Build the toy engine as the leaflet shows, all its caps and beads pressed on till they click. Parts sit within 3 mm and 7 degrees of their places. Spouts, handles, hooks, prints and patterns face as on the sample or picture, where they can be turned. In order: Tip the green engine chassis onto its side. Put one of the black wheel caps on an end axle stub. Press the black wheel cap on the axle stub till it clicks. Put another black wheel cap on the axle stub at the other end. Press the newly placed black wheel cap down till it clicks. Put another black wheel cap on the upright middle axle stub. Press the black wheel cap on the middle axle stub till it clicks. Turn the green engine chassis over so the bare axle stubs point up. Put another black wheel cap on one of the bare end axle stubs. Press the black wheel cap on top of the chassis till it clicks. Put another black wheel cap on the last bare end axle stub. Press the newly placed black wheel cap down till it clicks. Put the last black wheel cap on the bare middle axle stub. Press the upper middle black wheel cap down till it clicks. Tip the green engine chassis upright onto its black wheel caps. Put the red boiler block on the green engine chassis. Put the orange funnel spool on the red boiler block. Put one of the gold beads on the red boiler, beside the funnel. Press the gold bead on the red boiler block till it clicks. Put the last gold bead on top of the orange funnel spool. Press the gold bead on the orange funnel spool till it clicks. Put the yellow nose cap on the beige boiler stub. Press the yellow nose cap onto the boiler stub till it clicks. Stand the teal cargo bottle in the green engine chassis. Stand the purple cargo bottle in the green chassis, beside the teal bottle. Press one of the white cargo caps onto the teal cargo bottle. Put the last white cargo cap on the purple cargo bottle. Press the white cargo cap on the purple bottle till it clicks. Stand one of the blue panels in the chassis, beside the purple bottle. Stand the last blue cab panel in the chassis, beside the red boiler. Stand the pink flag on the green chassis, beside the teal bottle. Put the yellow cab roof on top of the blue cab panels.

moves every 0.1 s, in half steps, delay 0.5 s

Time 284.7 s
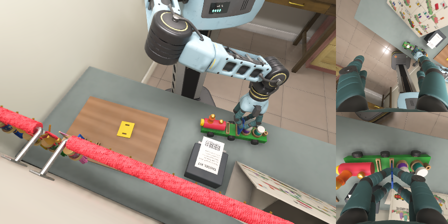C559 R573647327498598481598498483000t519493631i519507631m481508630r481493630e501569340 L631550322500600500403500476112t519566631i519434631m481434631r481566631e630524393

R498506501510500498500
R496506495516500498500
R496506491522500496500
R496506489522500496500
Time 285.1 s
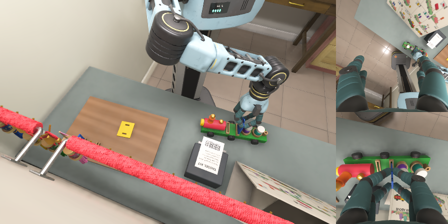C559 R573648328498598481598498483000t519493631i519507632m481508630r481493630e502569340 L631550321500600500403500476112t519566631i519434631m481434631r481566631e630524393

R497506493517500495500
R496506495
hold
hold
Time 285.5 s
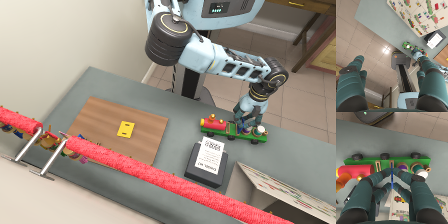C559 R573648328499599486598498483000t519493631i519507632m481508630r481493630e501571340 L631550322500600500403500476112t519566631i519434631m481434631r481566631e630524393

hold
R497498499
R497490499501500502500
R499486498e509486501
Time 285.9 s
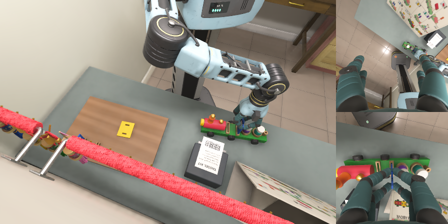C559 R573648327501600494598498482000t519493631i519507632m481507630r481493630e499572340 L631550322500600500403500476112t519566631i519434631m481434631r481566631e630524393

R500484500500500504500e509488501
R499486503e509490501
R500490504
hold
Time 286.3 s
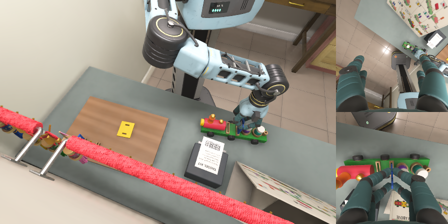C559 R573648327501600494598498482000t519493631i519507632m481507630r481493630e499572340 L631550322500600500403500476112t519566631i519434631m481434631r481566631e630524393

hold
hold
hold
hold
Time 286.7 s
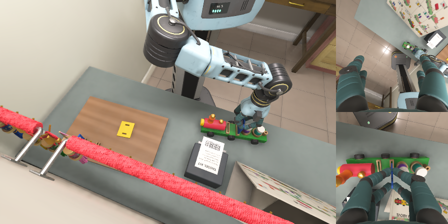C559 R573646327499600494598500482000t519493631i519507632m481507630r481493630e500570340 L631550322500600500403500476112t519566631i519434631m481434631r481566631e630524393

hold
hold
hold
R499500503491500499500
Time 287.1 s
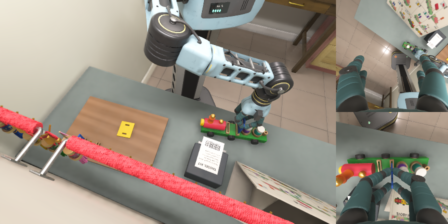C559 R573646327499600494598500482000t519493631i519507632m481507630r481493630e500570340 L631550322500600500403500476112t519566631i519434631m481434631r481566631e630524393

R498502505485498500500
R498502505478498500500
R498504507478498500500
R498506505
R498508505
R500506506496500500500
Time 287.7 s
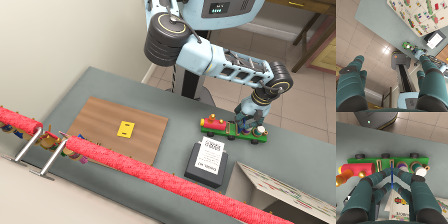C559 R573646327499600491598499483000t519493631i519507632m481507630r481493630e500569340 L631550321500600500403500476112t519566631i519434631m481434631r481566631e630524393

hold
R503502507
R503502507
R501502508
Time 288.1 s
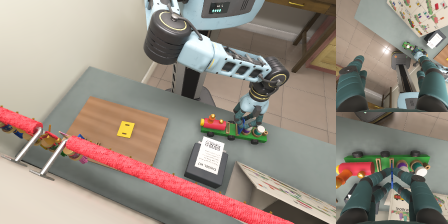C559 R573647328499598482599498483000t519493631i519507632m481507630r481493630e501569340 L631550322500600500403500476112t519566631i519434631m481434631r481566631e630524393

R499504509
R498504507
R498506505504500500500
R498506501510500498500
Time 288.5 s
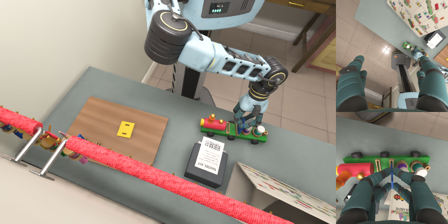C559 R573648328499598481599497483000t519493631i519507632m481507630r481493630e501569340 L631550322500600500403500476112t519566631i519434631m481434631r481566631e630524393

R497506497518500497500
R497506493522500496500
R496506491522500496500
R497506493516500496500
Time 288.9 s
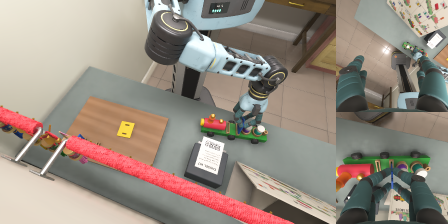C559 R573648329499598481599498483000t519493631i519507632m481507630r481493630e501569340 L631550322500600500403500476112t519566631i519434631m481434631r481566631e630524393

R498506494510500498500
hold
hold
hold
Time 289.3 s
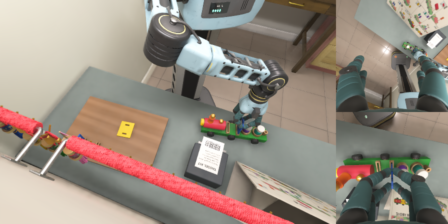C559 R573649328501600490599498483000t519493631i519507632m481507630r481493630e500571340 L631550322500600500403500476112t519566631i519434631m481434631r481566631e630524393

hold
R497498499
R497490499
R498486501501500502500
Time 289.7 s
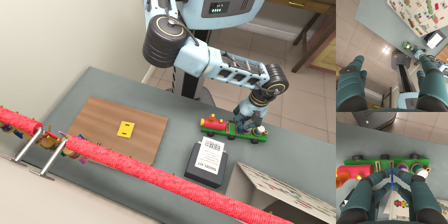C559 R573648327502600494599497483000t519493631i519507632m481507630r481493630e499572340 L631550322500600500403500476112t519566631i519434631m481434631r481566631e630524393

R501484502501500504500
R501486504
R501490502
hold
hold
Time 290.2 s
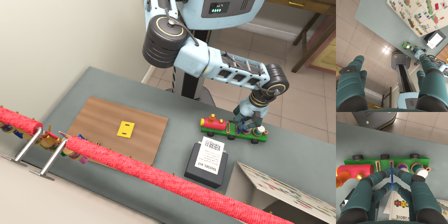C559 R573648327501600494599498483000t519493631i519507632m481507630r481493630e499571340 L631550321500600500403500476112t519566631i519434631m481434631r481566631e630524393

hold
hold
hold
hold
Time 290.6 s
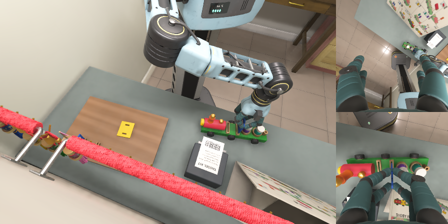C559 R573646327500600495599499483000t519493631i519507632m481507630r481493630e500571340 L631550322500600500403500476112t519566631i519434631m481434631r481566631e630524393

hold
hold
hold
R498500505492500501500e504490500
R496502506483500500500e504486500
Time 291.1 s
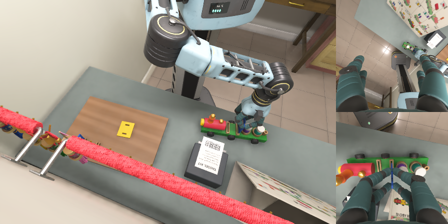C559 R573646327500600495599499483000t519493631i519507632m481507630r481493630e500571340 L631550322500600500403500476112t519566631i519434631m481434631r481566631e630524393

R497504508477500501500
R497504508477500501500
R497506508483500500500
R498506505
R500506506
R500504506
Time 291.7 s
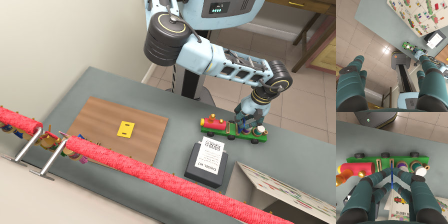C559 R573646327499599488599499483000t519493631i519507632m481507630r481493630e500569340 L631550322500600500403500476112t519566631i519434631m481434631r481566631e631523393

R501502508
R502502510
R502504510
R501506508
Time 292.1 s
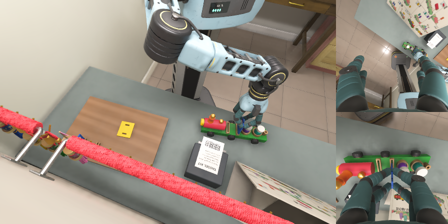C559 R573647328499598481599498483000t519493631i519507632m481507630r481493630e501568340 L631550322500600500403500476112t519566631i519434631m481434631r481566631e631523393

R498508505
R497508503502500499500
R496510500510500498500
R496512495516500498500
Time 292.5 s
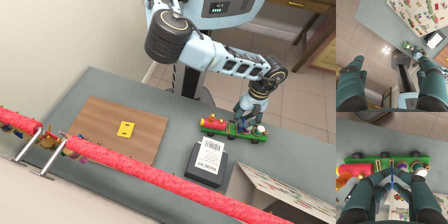C559 R573647329499598481599497483000t519493631i519507632m481507630r481493630e501568340 L631550322500600500403500476112t519566631i519434631m481434631r481566631e631523393

R496512491522500496500
R498512490522500496500
R497512493
R497512499510498498500
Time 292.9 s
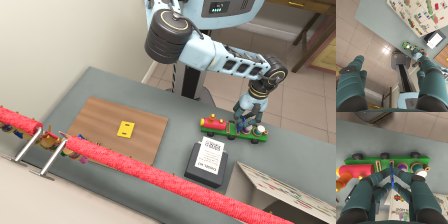C559 R573647329500598482599497483000t519493631i519507632m481508630r481493630e501568340 L631550322500600500403500476112t519566631i519434631m481434631r481566631e631523393

Rt500512495m500482491r500516492
R499510503
hold
hold
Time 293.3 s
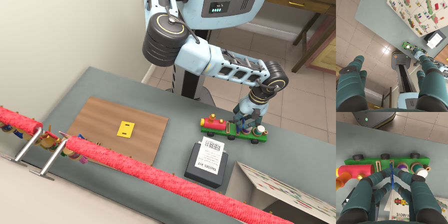C559 R573648328501600492598497483000t519493631i519507632m481508630r481493630e499571340 L631550322500600500403500476112t519566631i519434631m481434631r481566631e631523393

R499502503
R499494503
R501488504500500504500
R503486503500500506500
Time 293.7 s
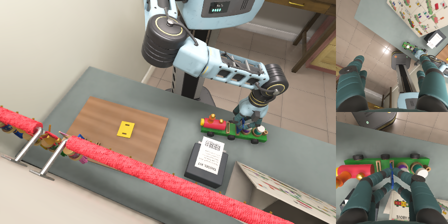C559 R573648327502600494599497484000t519493631i519507632m481508630r481493630e499571340 L631550322500600500403500476112t519566631i519434631m481434631r481566631e631523393

R503486503
hold
hold
hold
hold
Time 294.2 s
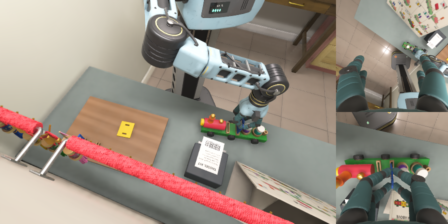C559 R573647327501600495599498484000t519493631i519507632m481508630r481493630e500571340 L631550321500600500403500476112t519566631i519434631m481434631r481566631e630523393

hold
hold
hold
hold
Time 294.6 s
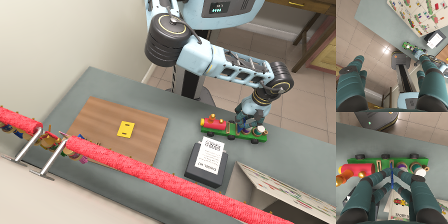C559 R573646327499600495599500484000t519493631i519507632m481508630r481493630e501570340 L631550322500600500403500476112t519566631i519434631m481434631r481566631e631523393

hold
R497500503491500499500
R497502503483500500500e503484501
R497504503478500500500
R498504505478500500500
R498506505485500500500
R498506505
R500506506496500500500
R500504506
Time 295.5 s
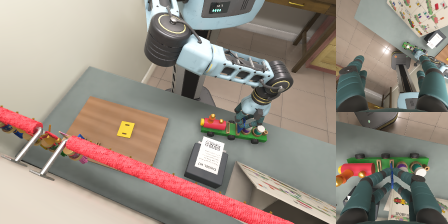C559 R573646327499599490599499484000t519493631i519507632m481508630r481493630e501569340 L631550321500600500403500476112t519566631i519434631m481434631r481566631e630523393

R503502507
R504502509
R501504508
R498506507
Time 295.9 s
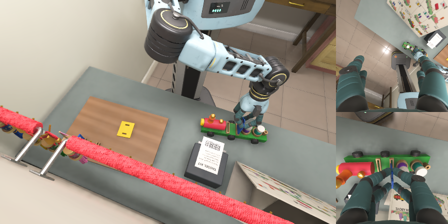C559 R573647328499598482599498484000t519493631i519507632m481508630r481493630e501568340 L631550322500600500403500476112t519566631i519434631m481434631r481566631e630524393

R498508505502500499500
R497510503504500499500
R497510499510500498500
R496512495516500498500
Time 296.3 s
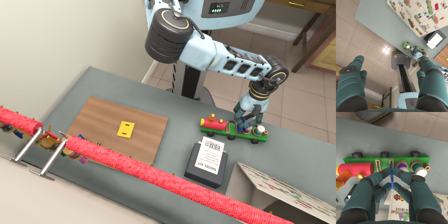C559 R574647329499598481599498484000t519493631i519507632m481508630r481493630e502568340 L631550322500600500403500476112t519566631i519434631m481434631r481566631e630524393

R497512493520500496500
R496514491522500496500
hold
R497512497510500498500
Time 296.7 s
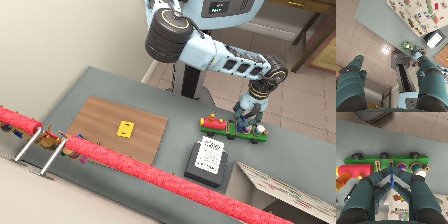C559 R573647329500598482599497483000t518493631i519507632m481508630r481493630e501568340 L631550322500600500403500476112t519566631i519434631m481434631r481566631e630524393

hold
hold
hold
hold
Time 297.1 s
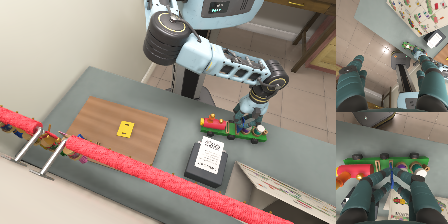C559 R573648328501600492599497483000t518493631i519507632m481508630r481493630e500570340 L631550322500600500403500476112t519566631i519434631m481434631r481566631e630524393

R497502503m500482490
R497494503
R500488504501498504500
R501486504500498506500
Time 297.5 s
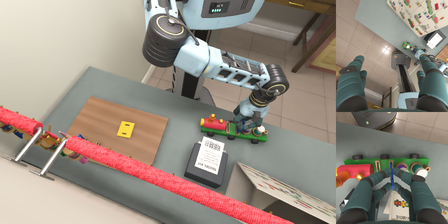C559 R573648327502600495599497483000t518493631i519507632m481508630r481493630e499571340 L631550322500600500403500476112t519566631i519434631m481434631r481566631e630524393

hold
R501490502
hold
R498498501
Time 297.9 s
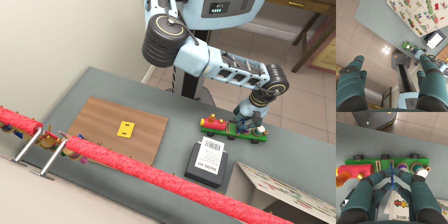C559 R573648327501600495599498483000t519493631i519507632m481508630r481493630e499571340 L631550321500600500403500476112t519566631i519434631m481434631r481566631e630524393

hold
hold
hold
hold
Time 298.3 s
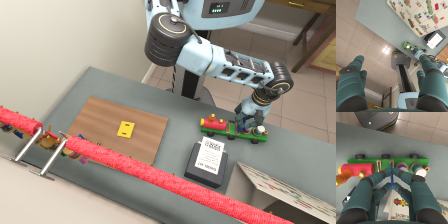C559 R573646327499600495599500484000t519493631i519507632m481508630r481493630e501570340 L631550322500600500403500476112t519566631i519434631m481434631r481566631e630524393

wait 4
R498500505490500497500
R497502508483500494500
R495504509478502494500
R495504509478502494500e494486500
R496506506
R498506505490500497500
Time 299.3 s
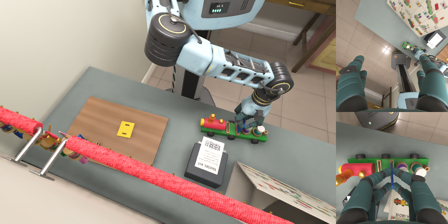C559 R573646327499600494599500484000t519493631i519507632m481508630r481493630e500570340 L631550322500600500403500476112t519566631i519434631m481434631r481566631e630524393

R500506506
R500504506
R501502508
R502504510
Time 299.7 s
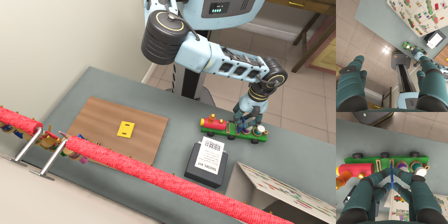C559 R573647328502599483598495483000t519493631i519507632m481508630r481493630e499568340 L631550322500600500403500476112t519566631i519434631m481434631r481566631e630524393

R502504510502500499500
R501506508i499478488m499482490r499515493
R499508509
R498510505504500499500
